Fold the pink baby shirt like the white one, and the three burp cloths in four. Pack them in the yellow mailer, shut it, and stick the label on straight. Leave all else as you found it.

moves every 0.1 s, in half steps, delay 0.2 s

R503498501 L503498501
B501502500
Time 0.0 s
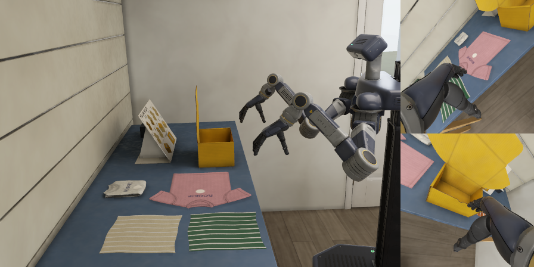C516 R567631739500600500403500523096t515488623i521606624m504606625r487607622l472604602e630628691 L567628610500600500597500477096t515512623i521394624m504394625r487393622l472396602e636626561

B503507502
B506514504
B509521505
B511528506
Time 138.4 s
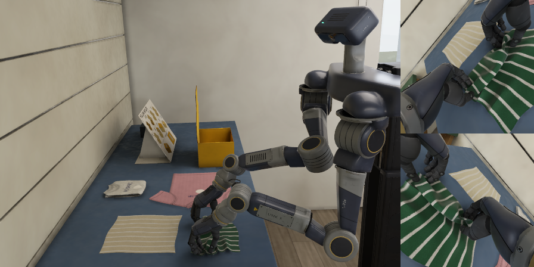C516 R500677562496600499403496475020t515530624i521564625m504565625r488565622l472566610e589605535 L499677522497600502593503464019t515470624i521436625m504436625r487435621l472433609e594653488

R501500502t500496500i500504500m500507500r500504500l501504500 Lt499508500i500496500m500496500r500496500l500496500
Rt500496500i500504500m500506500r500504500l500504500 L503500501t499508500i500496500m500496500r500496500l500496500
R501500504t500495500i500505500m500506500r500505500l500505500 Lt500508500i500495500m500495500r500496500l500495500
Ri500505500m500501500 L502500499r500497500
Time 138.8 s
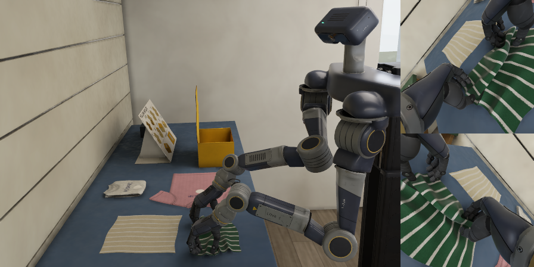C516 R500678563497600499403497475031t515525624i521569625m504573625r488570622l473572610e589605535 L499677522498600501593502464032t515479624i521431625m504431625r487430621l472429609e593653488

R501498504502500499500t500494500i500507500m500501500r500504500l500505500 Lt500507500i500495500m500495500r500495500l500495500
R501500504t500494500i500504500m500499500
R501500504t500494500i500504500m500502500r500504500l500504499 L502500499t500506500i500496500m500495500r500495500l500496500
L502500499499500498500m500497500l500497500
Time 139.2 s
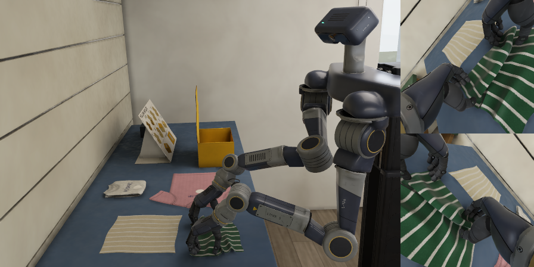C516 R500678563498600500403498475041t515519624i521576625m504575625r488575622l472577610e588605535 L499677522498600501593502464044t515485624i521426625m504426625r487425621l472423609e593653488

R501496504l500502500 L502498499t500503501
R501486502499500498500 L503486501t500501501
R503474503t500495500i500504500m500505500r500505500l500504500 L503472501t500504500i500494500m500495500r500495500l500495500
R509464508500496500500t500495500i500505500m500506500r500506500l500505500 L507464502t500502500m500494500r500494500
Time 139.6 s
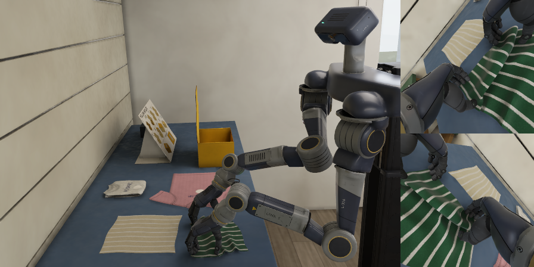C516 R500677563498600500403498474046t515516624i521577625m504577625r488577622l472580609e588605535 L499677521499600500593501464051t515489624i521423625m504423625r487422621l472420609e592653487

R515460514500492500500t500497500m500504500r500504500l500504500e497486497 L513460502t500501500i500494500l500495500
R517460518500492500500t500492500i500508500m500508500r500508500l501505500e495486498 L518460502t500504500i500492500m500492500r500493500l500493499
R517462519500492500500t500497500i500503500m500503500r500503500l500503500e495486498 L517460500t500502500i500496500m500496500r500496500l500496500
R519462517500490500500t500489500i500510500m500510500r500510500l500509498e493486498 L517462500t500509500i500490500m500490500r500490500l500491498
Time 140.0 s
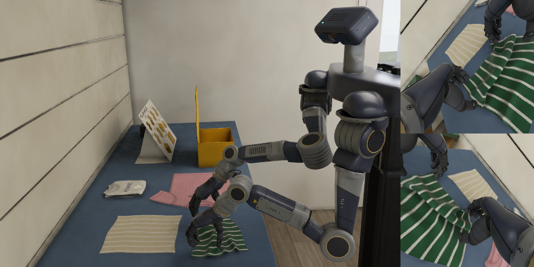C516 R502668566498600500404498470058t515511624i521584625m504583625r488584622l472586609e588601534 L501668521498600500593502464061t515491624i521415626m504416625r487415621l472413609e591652487

R516464516498492501500i500508500m500508500r500508500l500508497 L515464501
R510478511 L511478501
R504492505500498500500l500502499
L503498501
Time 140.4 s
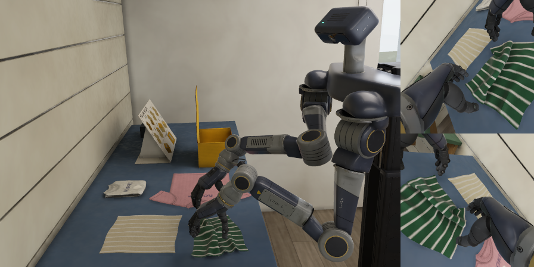C516 R505662569498600499406498465078t515500624i521593625m504594625r488594622l473593608e587599533 L504662521498600501593502464078t515500624i521406626m504406625r487406621l472405607e589652486

hold
hold
hold
R503500501
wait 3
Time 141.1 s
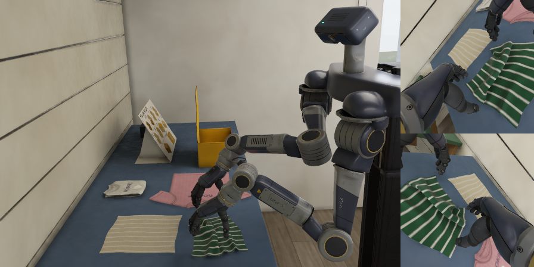C516 R505662569498600499406498465079t515500624i521594625m504594625r488594622l473593608e587599533 L504661521499600500593501464080t515500624i521406626m504406625r487406621l472405607e589652486

R477474508 L474474505
R450450515 L446450510
R436444518500502500500 L432442513
R434450518e439470521 L431448513
R432454517e437470526 L429452516
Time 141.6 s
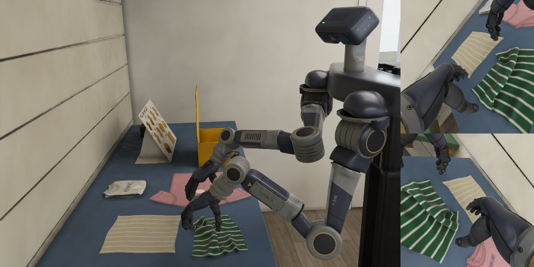C516 R496654571498600499406498465079t515500624i521594625m504594625r488594622l473593608e579595535 L494653523499600500593501464080t515500624i521406626m504406625r487406621l472405607e575646483

R430456518e438474530 L427458517
R428462518500502500500e438482536 L425464515
R424470518e442484539 L421470517
R421476517499502503500e443484543 L420474519
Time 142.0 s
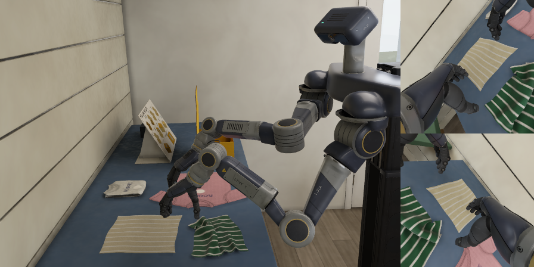C516 R482645574499600500406499466079t515500624i521594625m504594625r488594622l473593608e569591540 L480645525499600500593501464080t515500624i521406626m504406625r487406621l472405607e562638482

R421478517499502503500 L420480519
R421482517 L420486519
R421488517 L418488520
R421494517501502502500 L418494520
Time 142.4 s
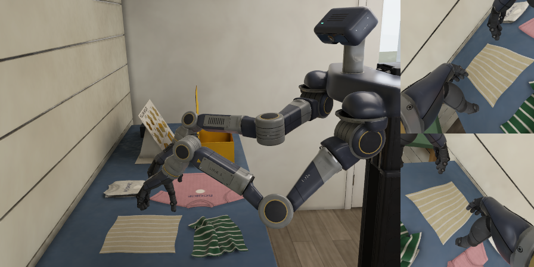C516 R464640577499600499406499467079t515500624i521594625m504594625r488594622l473593608e556587549 L462640529499600500593501464080t515500624i521406626m504406625r487405621l472405607e549626486

R425498515e449498573 L424498518
R455500509e470494548 L455498511
L486498503
L503500497
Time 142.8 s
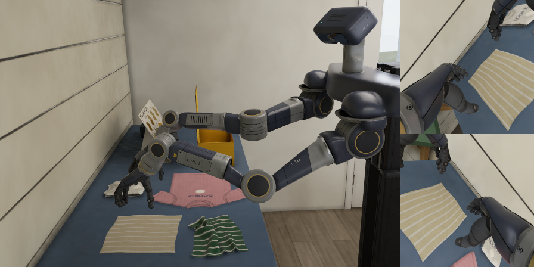C516 R447640581499600500405499468079t515500624i521594625m504594625r488594622l473594608e544586565 L444639534500600500593501463080t515500624i521406626m504406625r487405621l472405607e538610495

hold
hold
hold
hold
